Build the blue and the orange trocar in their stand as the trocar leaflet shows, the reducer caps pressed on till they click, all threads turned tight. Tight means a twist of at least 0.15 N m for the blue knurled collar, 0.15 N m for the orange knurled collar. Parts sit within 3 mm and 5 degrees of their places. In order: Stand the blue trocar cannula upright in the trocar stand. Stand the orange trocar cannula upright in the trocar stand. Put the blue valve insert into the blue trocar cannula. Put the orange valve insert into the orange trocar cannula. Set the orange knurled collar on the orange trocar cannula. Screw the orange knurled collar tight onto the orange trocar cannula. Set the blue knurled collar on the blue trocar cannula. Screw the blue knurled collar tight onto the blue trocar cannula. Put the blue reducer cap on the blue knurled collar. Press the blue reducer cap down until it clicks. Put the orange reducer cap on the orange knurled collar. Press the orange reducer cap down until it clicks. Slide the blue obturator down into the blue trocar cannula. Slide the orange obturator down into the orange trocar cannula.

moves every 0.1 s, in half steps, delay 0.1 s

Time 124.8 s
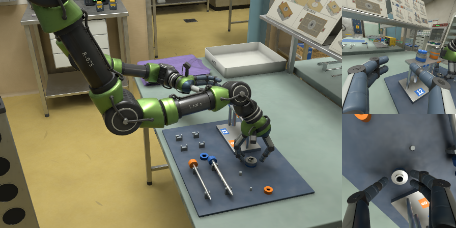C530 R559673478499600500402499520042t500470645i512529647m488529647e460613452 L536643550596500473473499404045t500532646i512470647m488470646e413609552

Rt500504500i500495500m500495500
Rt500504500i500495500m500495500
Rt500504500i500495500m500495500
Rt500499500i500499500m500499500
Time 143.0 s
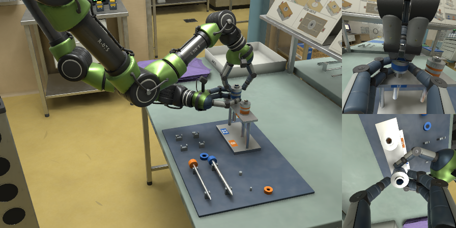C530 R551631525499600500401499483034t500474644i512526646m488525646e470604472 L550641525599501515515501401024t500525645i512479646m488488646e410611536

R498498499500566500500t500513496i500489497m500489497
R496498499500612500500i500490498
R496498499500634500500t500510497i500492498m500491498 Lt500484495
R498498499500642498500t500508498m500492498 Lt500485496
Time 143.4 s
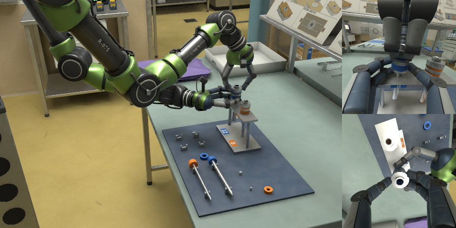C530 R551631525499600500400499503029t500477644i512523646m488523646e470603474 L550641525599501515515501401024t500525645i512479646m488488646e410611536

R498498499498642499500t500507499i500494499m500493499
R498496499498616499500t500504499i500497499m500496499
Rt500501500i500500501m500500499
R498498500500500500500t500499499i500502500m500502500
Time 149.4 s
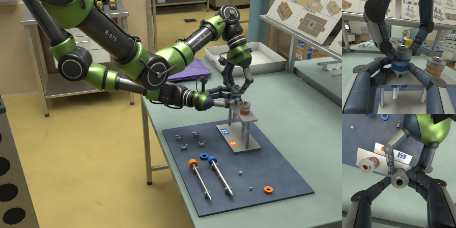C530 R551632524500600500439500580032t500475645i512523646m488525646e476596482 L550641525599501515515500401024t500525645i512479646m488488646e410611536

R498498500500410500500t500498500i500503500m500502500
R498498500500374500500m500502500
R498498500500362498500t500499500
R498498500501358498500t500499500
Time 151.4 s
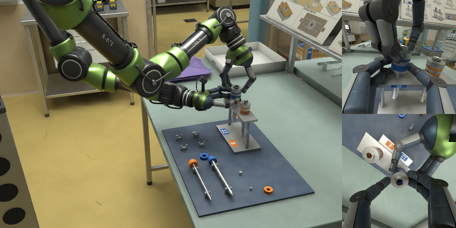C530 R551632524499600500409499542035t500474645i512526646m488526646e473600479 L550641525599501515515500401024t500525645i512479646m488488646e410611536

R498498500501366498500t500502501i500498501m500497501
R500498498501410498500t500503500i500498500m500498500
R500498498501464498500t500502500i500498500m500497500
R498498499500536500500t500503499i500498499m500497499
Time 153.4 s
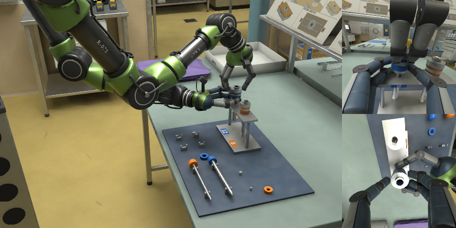C530 R551632525500600500404500474037t500473645i512526646m488527647e469605471 L550641525599501515515501401024t500525645i512479646m488488646e410611536

R496498499
hold
hold
hold
R498498500500504500500t500503501i500497501m500496500
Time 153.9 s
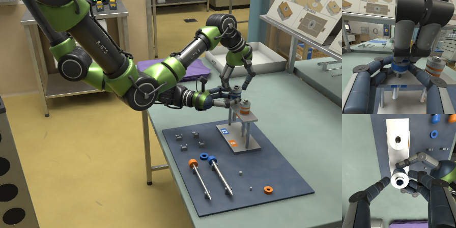C530 R551632525500600500405500470038t500472645i512527646m488527647e469605471 L550641525599501515515500401024t500525645i512479646m488488646e410611536

R496498501500508500500t500504501i500496501m500495500
R498498500500520500500t500504500i500496500m500495500
R498498500500530500500t500506500i500494500m500495500
R500498500500538500500t500501500i500494500m500500499
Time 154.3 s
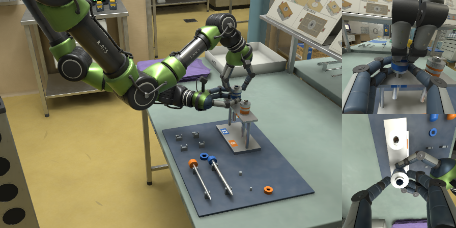C530 R551632525500600500403500477032t500475646i512524647m488524647e469605471 L550641525599501515515501401024t500525645i512479646m488488646e410611536

R500498500500540500500t500505499i500496499m500495499
R500498500500542500500t500514495i500490497m500489497
R500498500500542500500t500522491i500484494m500482495
R500498500500538500500t500523490i500483493m500481493
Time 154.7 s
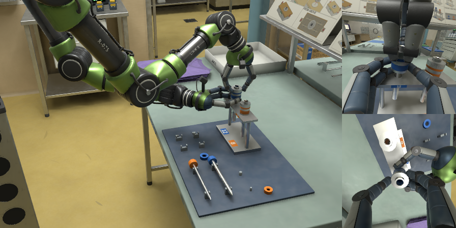C530 R551632525499600500400499500029t500477645i512523647m488524647e470604473 L550641525599501515515500401024t500524645i512479646m488488646e410611536

R500498500500532498500i500482493m500480493
R498498500500526498500 Lt500484495i500515495m500514494
R498498500500524498500t500521492m500479493 Lt500482494i500516495m500516493
R500496500500518498500 Lt500480493i500518494m500518492
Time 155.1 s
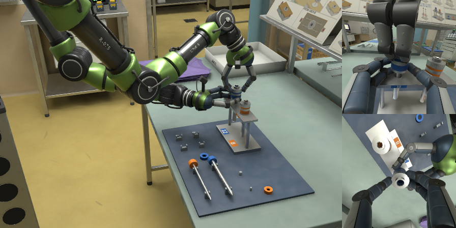C530 R551632525500600500402500518028t500478645i512523646m488524647e470603475 L550641525599501515515500401024t500524645i512478646m488488646e410611536

R500496500500514498500 Li500518493
R500496500500510500500
R498498500500508500500
R500498498500508498500
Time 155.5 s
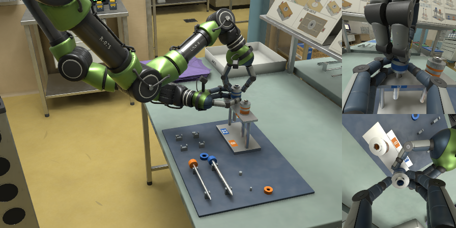C530 R552632525499600501404499527028t500478645i512523646m488524647e471602476 L550641525599501515515500401024t500524645i512479646m488488646e410611536

R500498498500508498500
R498496499500514498500
R498496500500518500500
R498496500500522498500
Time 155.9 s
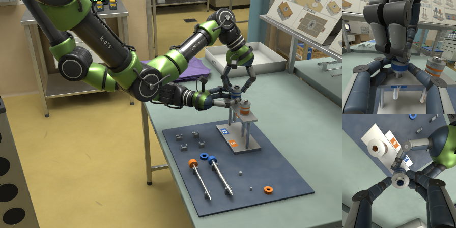C530 R551632525500600500405499532028t500478645i512523646m488524647e471602476 L550641525599501515515500401024t500524645i512479646m488488646e410611536

R500498500500522498500
R500498500500524498500
R500498500500524500500
R498496500500524500500
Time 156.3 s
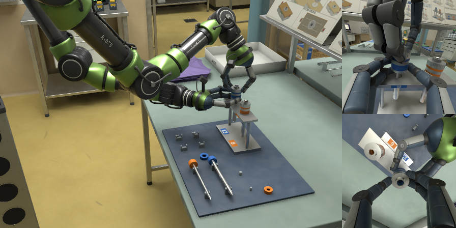C530 R552632525500600501411500545028t500478645i512523646m488524647e472600478 L550641525599501515515500401024t500524645i512479646m488488646e410611536

R498496499500524498500
R498496499500524498500
R498498500500522498500
R500498500500518500500
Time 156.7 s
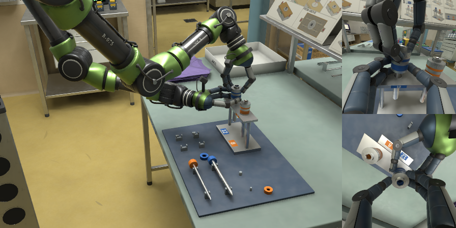C530 R551632524500600501418500557028t500478645i512522646m488524647e473599479 L550641525599501515515500401024t500524645i512479646m488488646e410611536

R498498499500494500500 L498498500500500500500
hold
hold
hold
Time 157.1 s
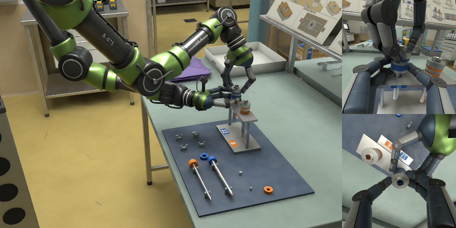C530 R551632524500600501417499556028t500478645i512522646m488524647e473599479 L550641525599501514514500401024t500524645i512478646m488488647e410611536

hold
R498498500500506500500 Lt500486496i500515494m500514493
R500498500500512498500 Lt500487497i500514495m500513494
R500498500500516498500 Lt500486496m500514493
R502498500500518498500 Lt500483495i500516494m500516493
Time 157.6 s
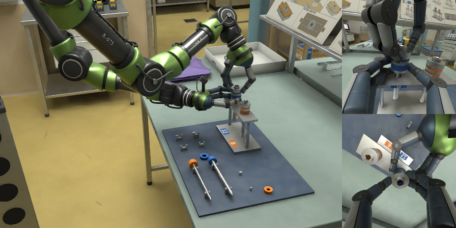C530 R551632524500600501418499557028t500478645i512522646m488524647e474599479 L550641525599501514514500401024t500524645i512478646m488488646e411611536

R500498500500518500500 Lt500481494i500518493m500517492
R500498500500518500500 Lt500480493i500519493m500518492
R500498498500516500500
R500498498500516500500
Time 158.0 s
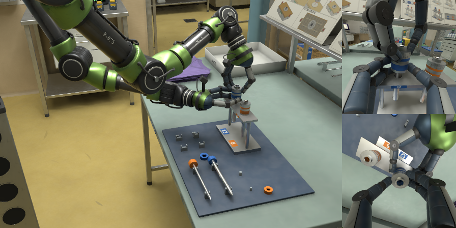C530 R552632525500600501424499565028t500478645i512522646m488524647e475598480 L550641525599501514514500401024t500524645i512478646m488488646e411611536

R500498498500512498500
hold
hold
hold
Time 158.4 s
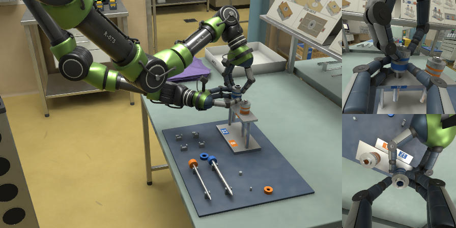C530 R552632524500600501428499570028t500478645i512521646m488524647e475597481 L550641525599501514514500401024t500524645i512478647m488488647e411611536

R498498500500488500500t500511497i500492498m500489497
R500498500498476500500t500499500i500500501m500499500
R499496502498474499500t500499500i500502500m500501500
R499496502498474499500t500498500i500503500m500502500
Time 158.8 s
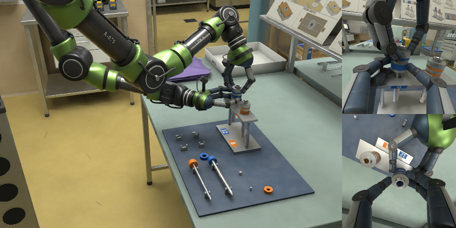C530 R552632525500600501425499566029t500477645i512522646m488525647e475597481 L550642525599501514514500401024t500524645i512478647m488488647e411611536

R497496505498454499500t500498500i500503500m500503500
R497498503498428499500i500502500
R498498500500406498500t500498500m500501500 Lt500484495i500518493m500516492
R498498499500398500500 Lt500488497i500514495m500513494
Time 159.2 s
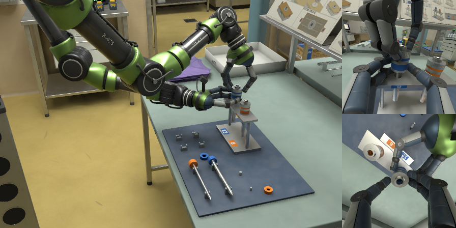C530 R552632525500600499411500545036t500474645i512526646m488528647e473600479 L550641525599501515515500401024t500524645i512479646m488488647e410611536

R498498499502396500500
R498498500502402500500t500500499 Lt500486496
R498498500501430498500 Lm500512495
hold
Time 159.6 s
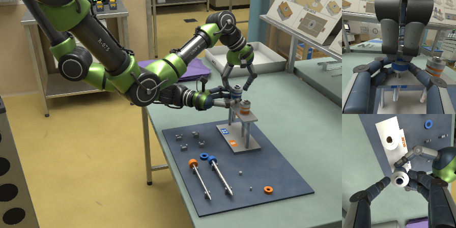C530 R552632525500600500401500487037t500473645i512526646m488528647e470604473 L550641525599501515515500401024t500525645i512479646m488489646e410611536

hold
R498498500500498500500
hold
hold
